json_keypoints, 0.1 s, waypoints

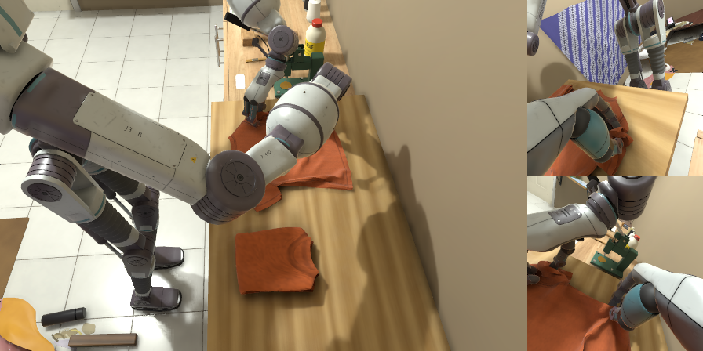R 660 157 55, 0 0 -100, 17 99 0, 0, tips 21 53 151, 31 68 154, 6 66 153. L 479 202 20, -3 -2 -100, 56 83 -3, 19, tips 22 -41 152, 30 -78 153, 6 -82 154. Base. Camera 437 -731 922, 4 60 -80, 100 -7 0
{"right": {"points": [659.7, 156.5, 175.5, 658.2, 146.9, 55.4, 661.6, 166.6, 55.5], "thumb": [21.4, 52.6, 151.3], "index": [30.9, 68.3, 154.1], "middle": [5.8, 66.1, 152.6]}, "left": {"points": [482.3, 204.3, 139.8, 489.7, 218.5, 19.3, 467.8, 186.0, 20.4], "thumb": [21.8, -40.7, 151.6], "index": [29.9, -78.4, 153.1], "middle": [6.1, -82.2, 153.6]}, "base": [0.0, 0.0, 0.000]}

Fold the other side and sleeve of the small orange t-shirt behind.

{"right": {"points": [659.9, 156.2, 176.1, 658.6, 146.7, 56.0, 662.0, 166.5, 56.1], "thumb": [25.1, 74.2, 140.8], "index": [29.1, 49.4, 146.0], "middle": [6.6, 60.6, 150.3]}, "left": {"points": [482.3, 204.5, 137.9, 484.2, 210.4, 17.7, 473.0, 193.8, 18.4], "thumb": [23.8, -58.7, 145.5], "index": [29.9, -66.9, 150.1], "middle": [6.1, -76.2, 151.5]}, "base": [0.1, -0.1, 0.000]}
